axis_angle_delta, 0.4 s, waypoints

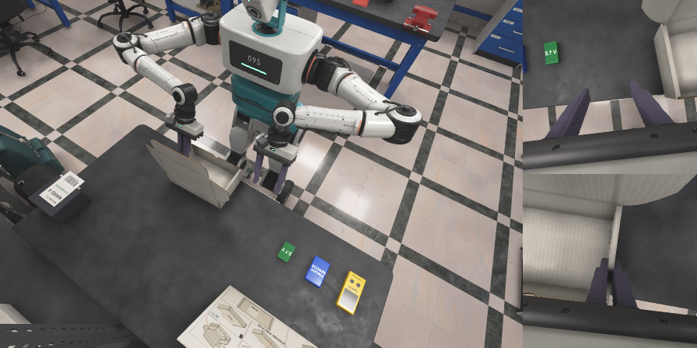R 455 -122 45, 34 1 -94, 2 -100 0, 9. L 427 225 116, 37 7 -92, -2 -100 -9, 72. Base. Camera 809 375 847, -48 -22 -85, -50 86 6

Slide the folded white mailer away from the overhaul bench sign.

right position: 6.6 0.8 0.0; rotation: 0.17 -0.96 -0.23 0.3; gripper: 0.0
left position: 4.1 12.0 -1.3; rotation: -0.88 -0.42 -0.23 1.8; gripper: 8.6
base: 0.0 0.0 0.0
